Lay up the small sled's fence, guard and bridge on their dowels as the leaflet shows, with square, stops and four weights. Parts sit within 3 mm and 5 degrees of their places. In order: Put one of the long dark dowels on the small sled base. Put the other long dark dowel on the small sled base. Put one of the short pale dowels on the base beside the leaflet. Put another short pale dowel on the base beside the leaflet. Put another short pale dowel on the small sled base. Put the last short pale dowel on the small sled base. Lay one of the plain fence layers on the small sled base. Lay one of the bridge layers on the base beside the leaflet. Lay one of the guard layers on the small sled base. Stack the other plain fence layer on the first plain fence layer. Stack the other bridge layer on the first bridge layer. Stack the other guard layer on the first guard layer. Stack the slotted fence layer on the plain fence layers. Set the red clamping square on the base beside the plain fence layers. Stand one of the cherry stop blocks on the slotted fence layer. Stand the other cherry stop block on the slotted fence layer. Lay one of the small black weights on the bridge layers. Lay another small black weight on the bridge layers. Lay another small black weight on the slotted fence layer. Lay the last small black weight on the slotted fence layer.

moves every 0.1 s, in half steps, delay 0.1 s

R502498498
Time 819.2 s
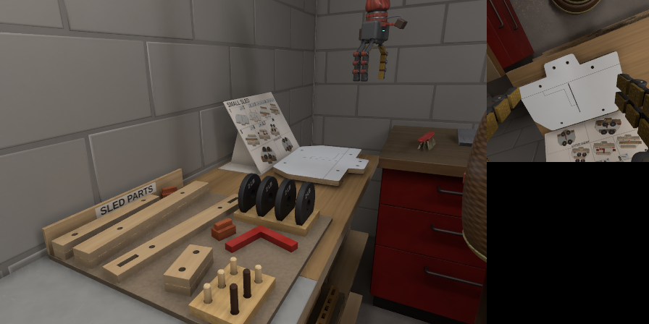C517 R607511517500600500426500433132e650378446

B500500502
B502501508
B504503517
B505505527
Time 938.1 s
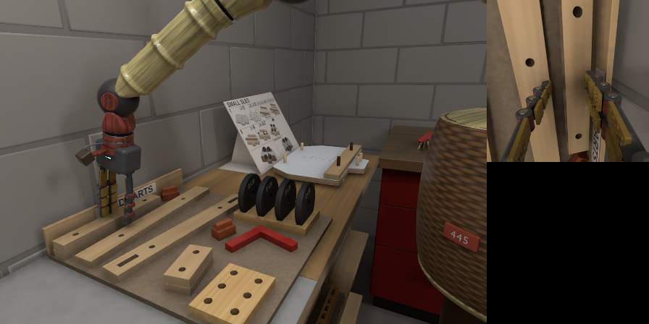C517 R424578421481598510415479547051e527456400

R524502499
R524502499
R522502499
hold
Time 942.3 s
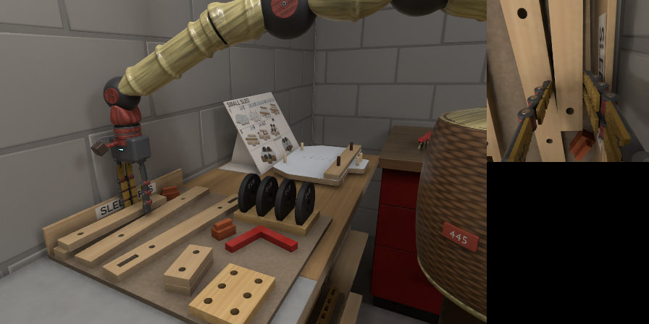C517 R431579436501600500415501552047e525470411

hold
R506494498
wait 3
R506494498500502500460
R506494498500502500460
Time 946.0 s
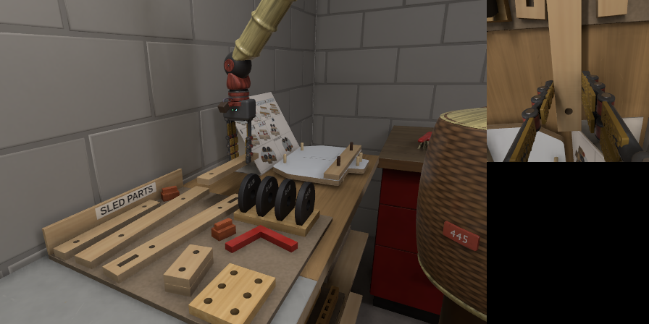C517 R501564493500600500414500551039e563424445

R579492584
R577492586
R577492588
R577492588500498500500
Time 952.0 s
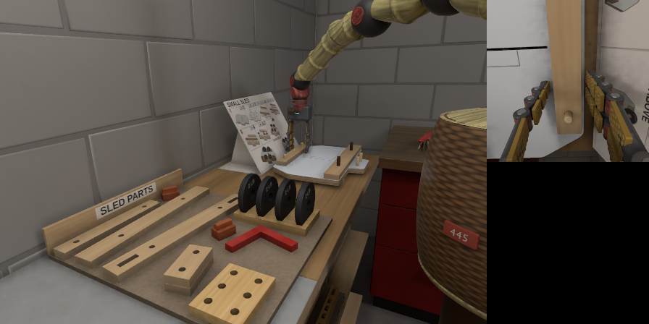C517 R557581572500600499412501548054e593465485

hold
hold
hold
hold
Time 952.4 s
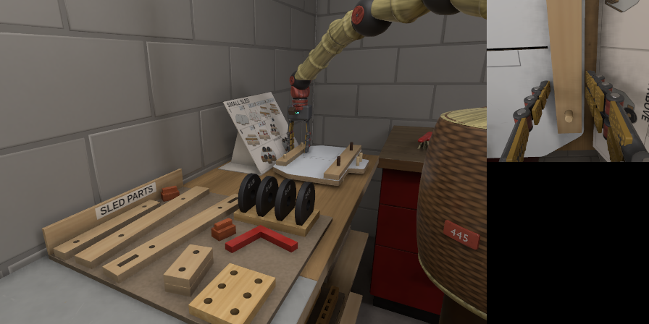C517 R557581572500600499412501548054e593465485

R502470496
R502442494500498500500
R495412482500494500500
R488406461500490500540
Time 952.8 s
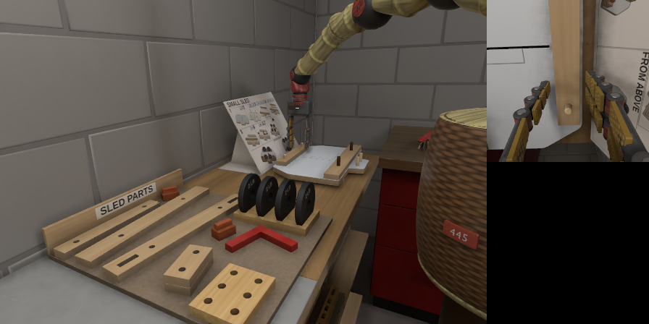C517 R557572571500600499412501547054e593456484

R474416435500486500540
R467440412500480500540
R460470398498474500540
R456486394498472500540
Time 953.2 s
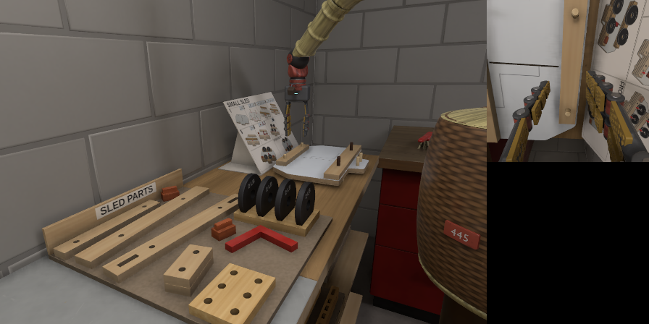C517 R549559552500600500405500532064e590435474

R456496392498472500540
R458494394498474500540
R460492394498474500540
R460494392498474500534
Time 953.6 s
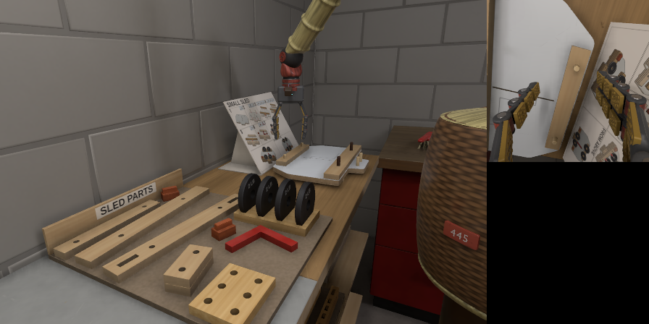C517 R541559533500600500401500516095e584424463

R458496390498472500500
R458494392498472500500
R458494394500472500500
R458494392498474500500
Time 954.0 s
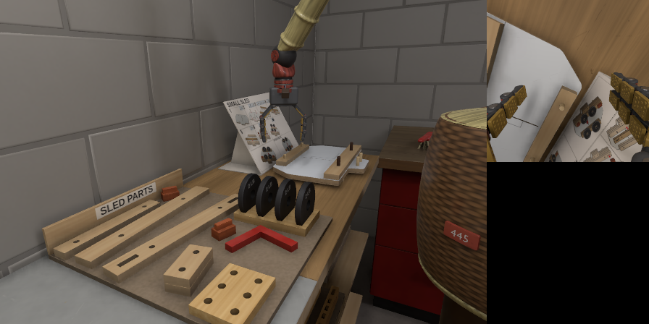C517 R531559509500600501400500493120e579416452

R458494392498474500500
R458494394498474500500
R458494394498474500500
R458494392498474500500
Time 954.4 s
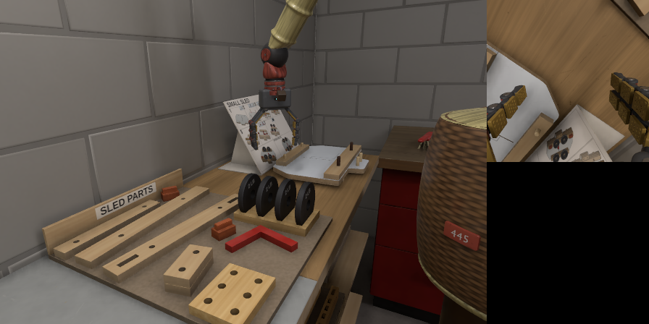C517 R523558489501600500403501477120e573411441

R458494392498472502500
R458494392498472502500
R458494394498474502500
R458496394498474500500
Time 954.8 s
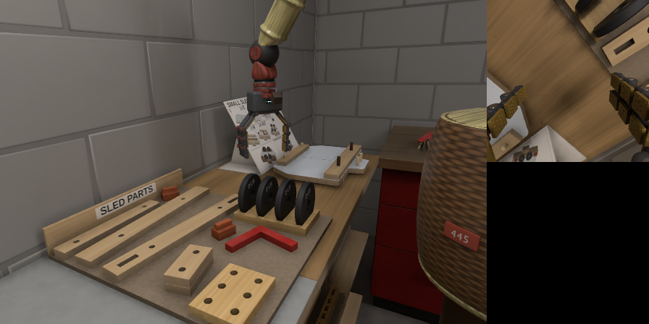C517 R513558467500600500409500458120e568408429

R458494394498474500500
R458494392498472500500
R458494392498472502500
R458494392498474502500
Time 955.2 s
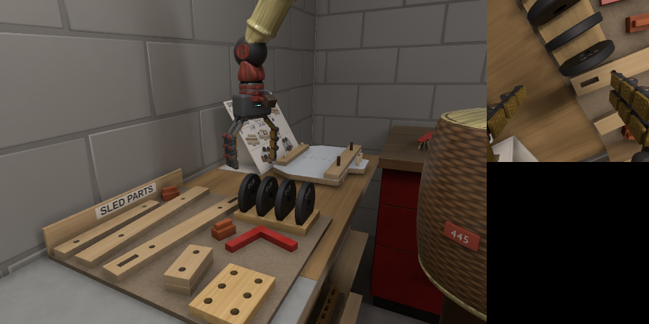C517 R503557443501600500421501439120e563406417

R458494392498474502500
R458494392498472500500
R458496394498472500500
R458494394498474502500
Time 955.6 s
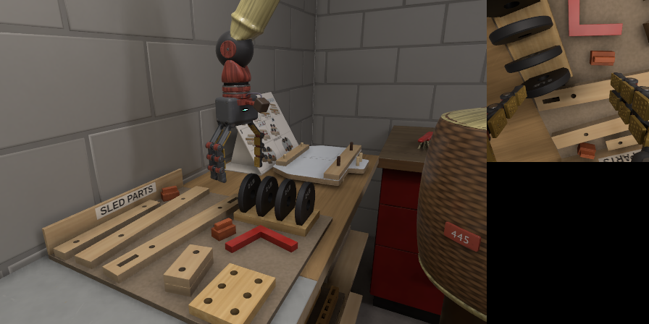C517 R495557424501600500432501426120e558406405

R458494394498474502500
R458494392498474502500
R458494392498474500500
R458494392498474500500
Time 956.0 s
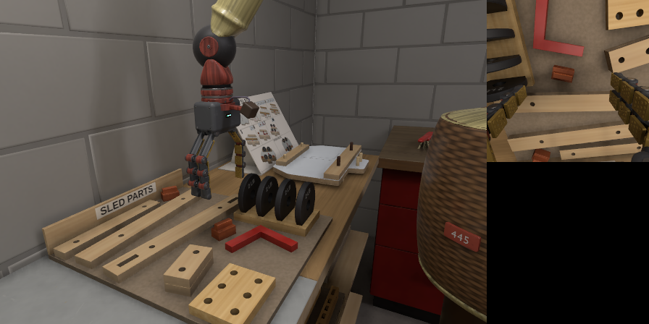C517 R486557402501600500447501415120e554408393

R456496394498472502500
R460504396498472502500
R465528406498476502500
R469552422498480500500
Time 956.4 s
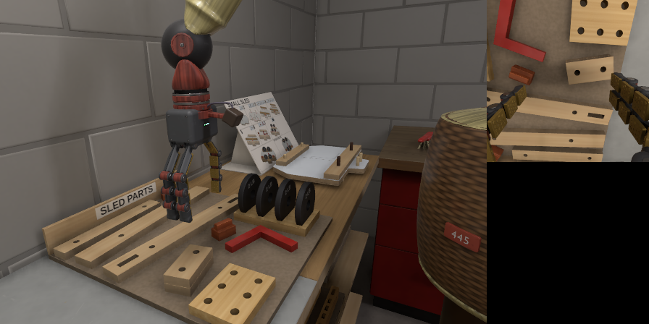C517 R477559381500600500464500407120e549412382

R481568451498488500500
R491562477
R502538496
hold
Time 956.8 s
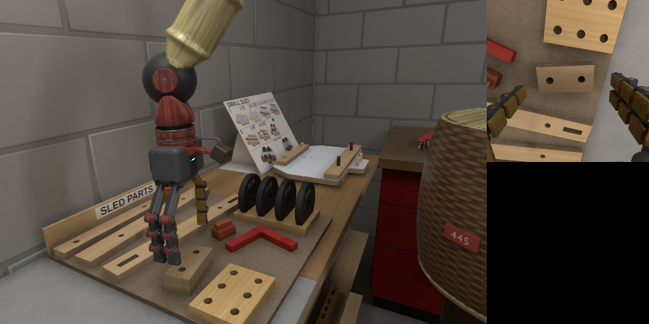C517 R474571373501600500470500405120e542422378

hold
hold
hold
hold
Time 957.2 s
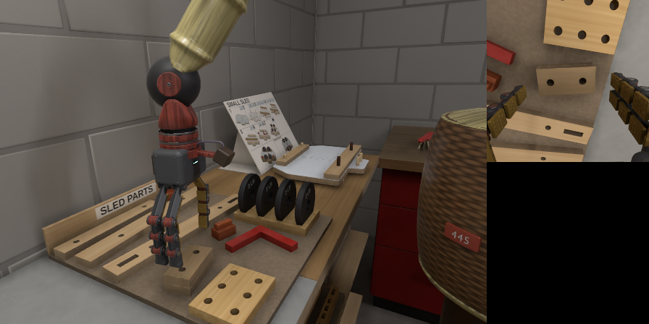C517 R474571374500600499469500405120e543422379

R500498500
R500498502
R500498504
hold
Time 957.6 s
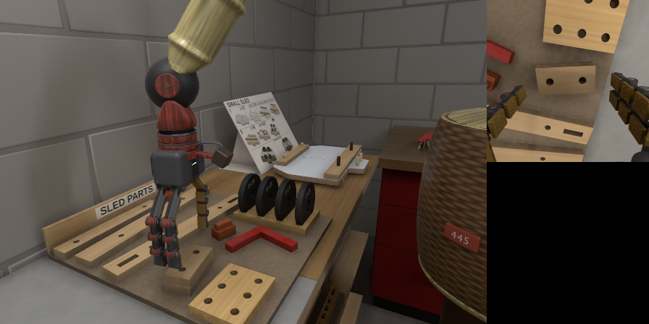C517 R474571374500600499469500405120e542422379

hold
hold
R508512498502498500500
R512526497
R512534497
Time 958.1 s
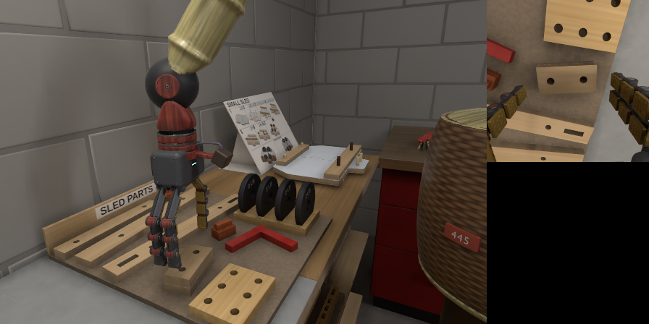C517 R475574374501600500470500405120e541424378

R506528500
R504526500
R504522500
R504512500
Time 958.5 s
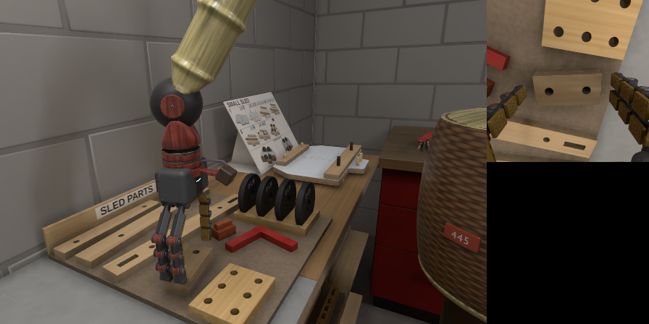C517 R475580374501600500470500405120e540428378

hold
R502496500
hold
hold
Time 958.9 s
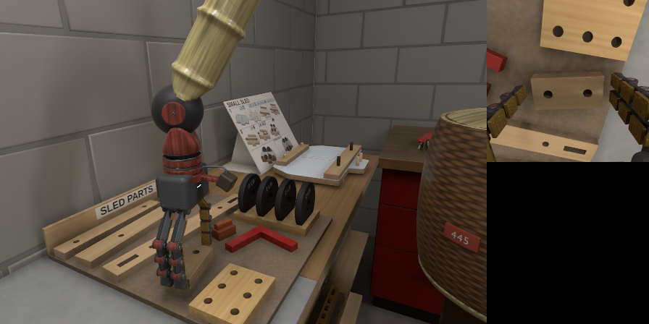C517 R475581374501600500470500405120e539429378

hold
hold
R504494500
hold
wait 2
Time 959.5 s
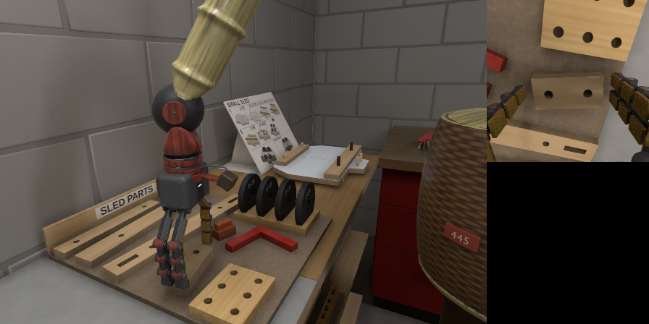C517 R476581374501600500470500405120e540428378

R502498500500500500460
R502498498500500500460
R502496498500500500460
hold
hold
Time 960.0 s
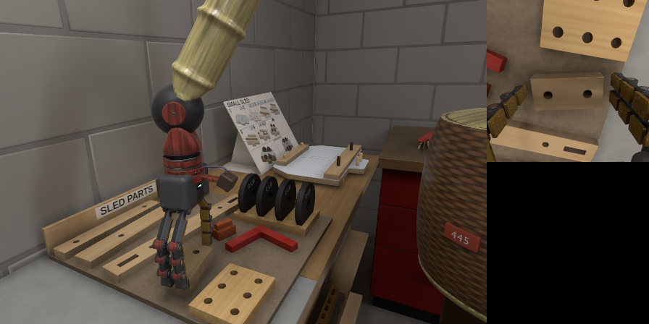C517 R475581374501600500470500405117e539429378

R504498500500500502460
R504498500500500502460
R504496500500500500460
R502496500500500500490
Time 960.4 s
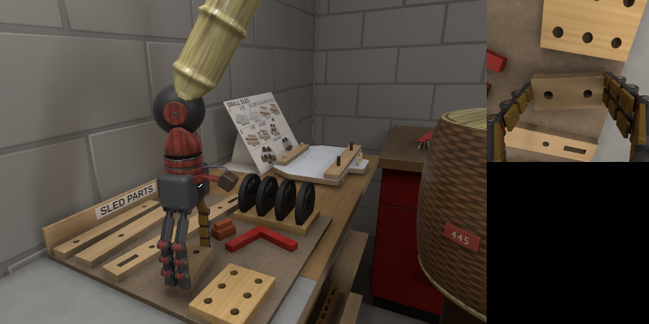C517 R476581374500600500470500405099e540428378

R500496500500500500490
R502496500500500500490
hold
hold
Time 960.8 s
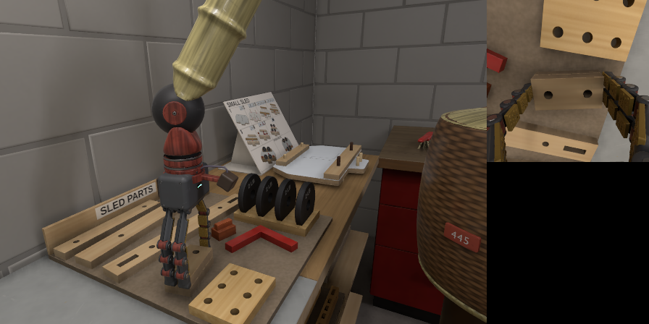C517 R476581374500600500470500405099e540428378

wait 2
R502472500
R502446500
R504414504
R515398511
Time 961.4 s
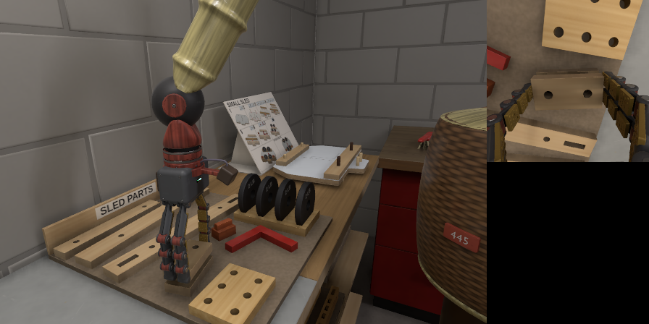C517 R475575374500600500470500405099e543422379

R523392525
R536400538500502498500
R549420555500504498500
R560440569
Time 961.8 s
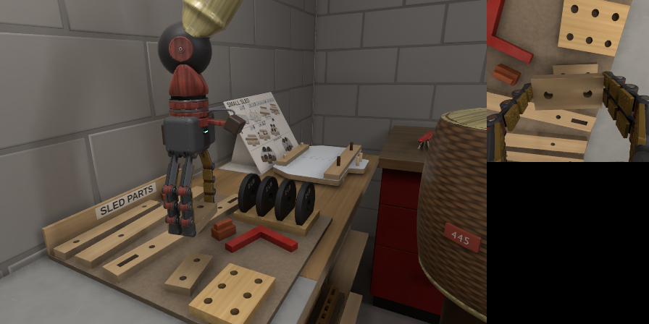C517 R481554380499600500469500405099e554406383

R571466578502502498500
R573484584502504498500
R575498586
R575502584502504500500
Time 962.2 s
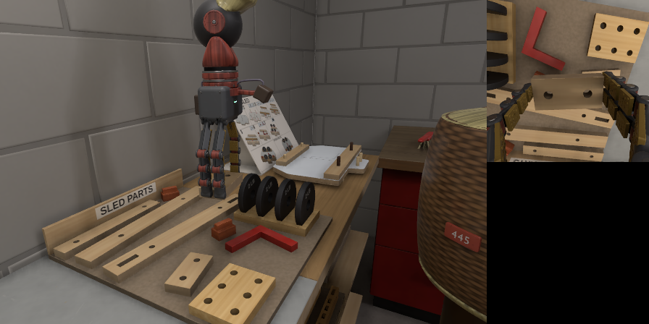C517 R496549398500600500467500406099e563399391

R577506584
R577506584502504500500
R577506584
R577506584502504498500
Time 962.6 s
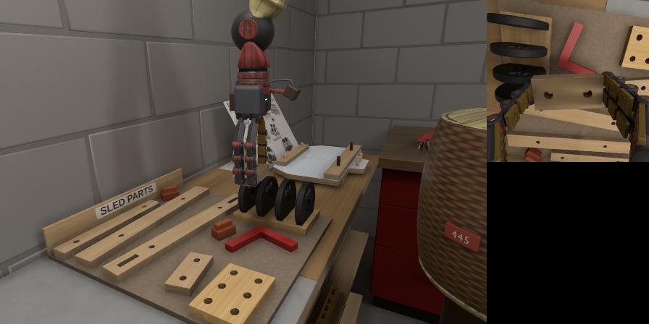C517 R510550414499600500465500406099e570396400

R575506584
R575508584502502498500
R575506582502504500500
R577506584
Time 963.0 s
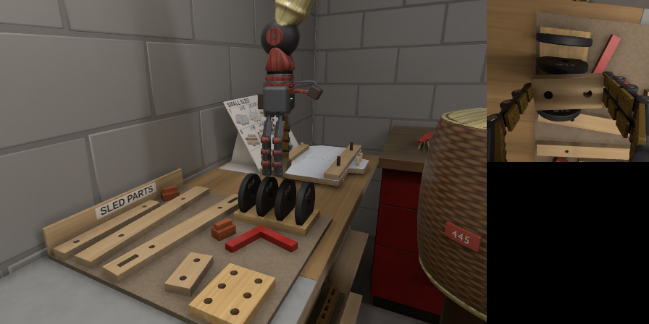C517 R525552431500600499464499407099e577395410

R577506584502504500500
R577506584
R575506584502504498500
R575506584
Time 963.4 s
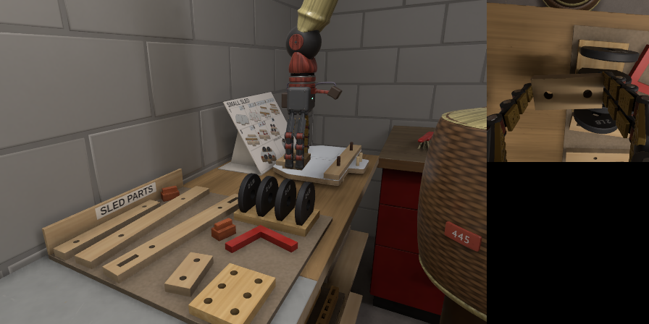C517 R540554448499600499461499408099e584395420

R575506584
R575506584502504500500
R577506584
R577506584504504498500
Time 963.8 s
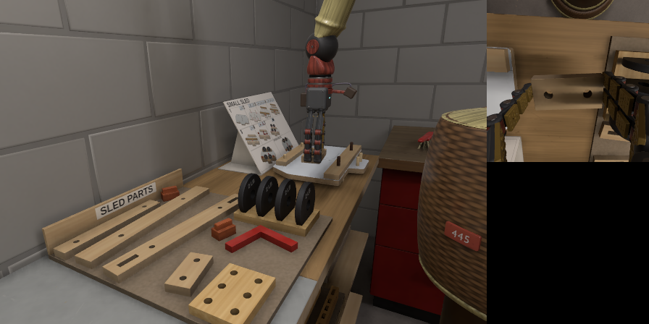C517 R557556467499600499459499409099e592396430

R577506584504504498500
R575506584
R575506586502502500500
R575506586502504498500
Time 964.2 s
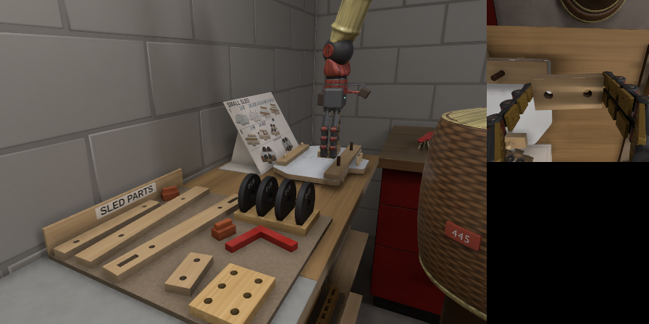C517 R570558482499600500457499410099e599399440

R577506584
R577506584502504498500
R577506584
R575506586502502500500
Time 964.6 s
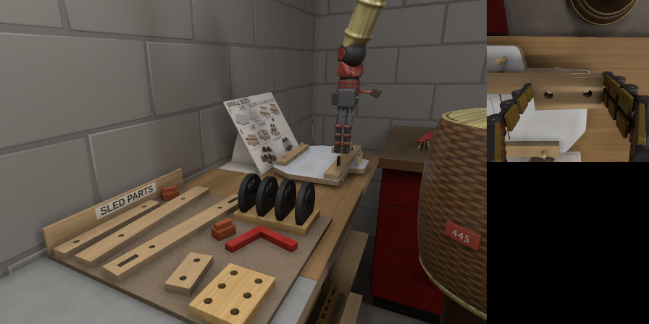C517 R585560500500600499455499411099e608403450

R575508584502504500500
R575508584
R573512582502504498500
R569520576
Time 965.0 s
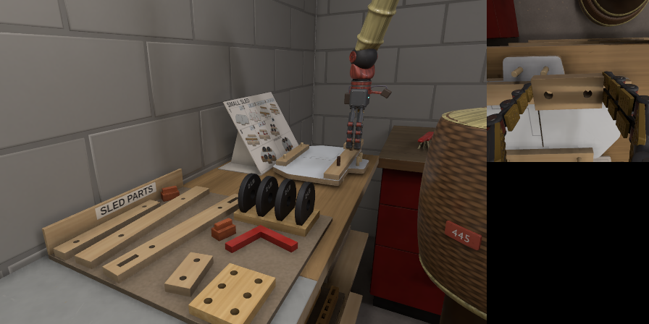C517 R600562517499600499453499412099e616409460

R549536553
R526544529
R509532510
hold
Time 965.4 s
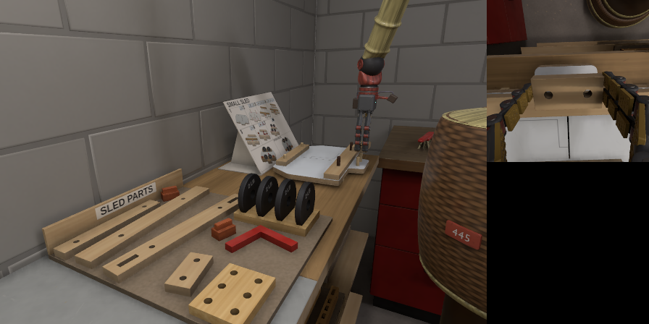C517 R609570527500600499452499412099e620417466

hold
hold
hold
hold
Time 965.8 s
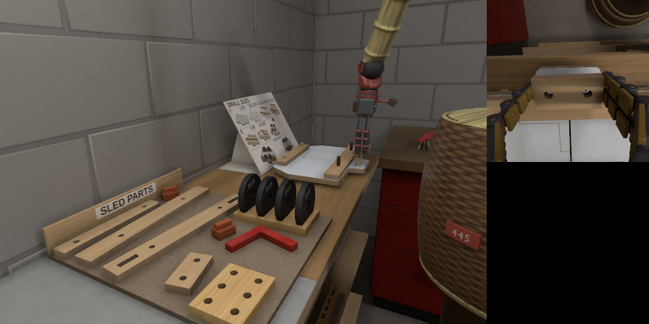C517 R609570527500600500452500412099e619417466

R498498500
R496498498
hold
hold
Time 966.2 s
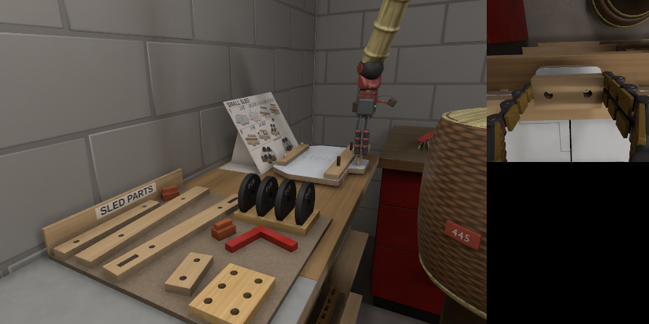C517 R608571527500600500452500412099e619417467

hold
R498504498500502500500
R496510500
R496512500
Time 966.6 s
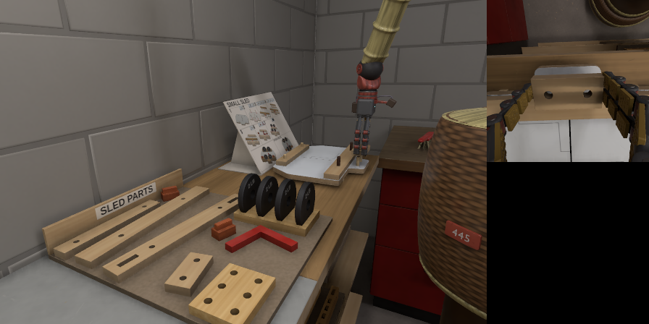C517 R608573527500600500452500412099e619418467

R498510500
R500508498
R502508496
hold
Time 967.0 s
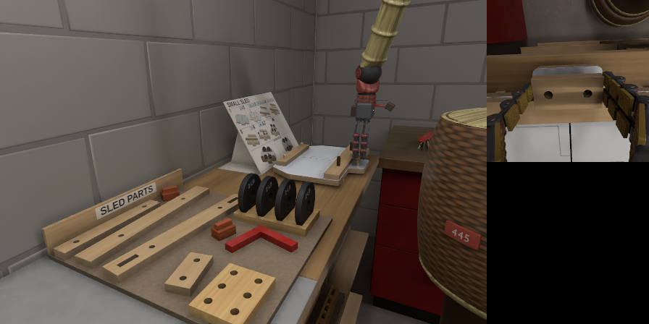C517 R608575528500600500452500412099e619420468

R500500498
hold
hold
hold
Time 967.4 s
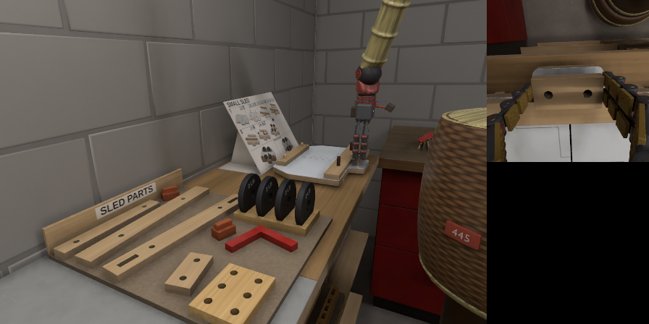C517 R608575528500600500452500412099e618420468

hold
R502496496
R502494494
hold
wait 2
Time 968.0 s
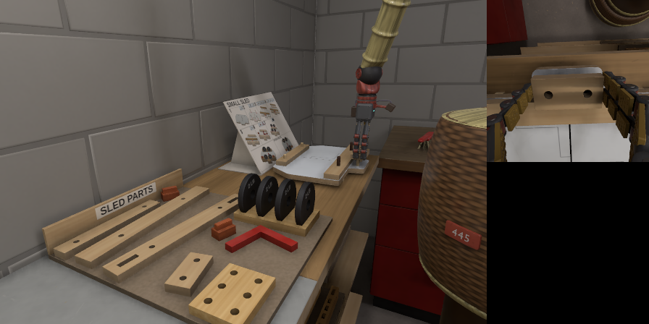C517 R608575527500600500452500412099e619420468

hold
R500508498
R500518498
R500524498
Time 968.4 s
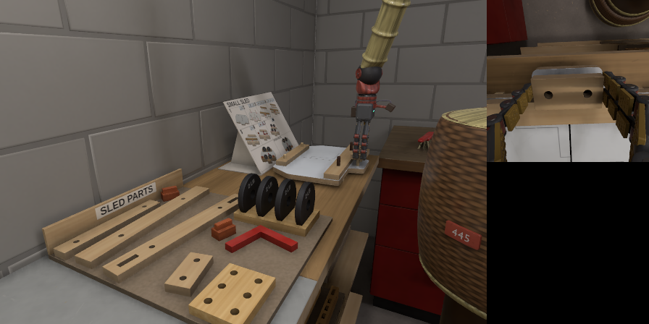C517 R608576527500600500452500412099e618421469

R500522500
R500520498
R500518498
R500508498
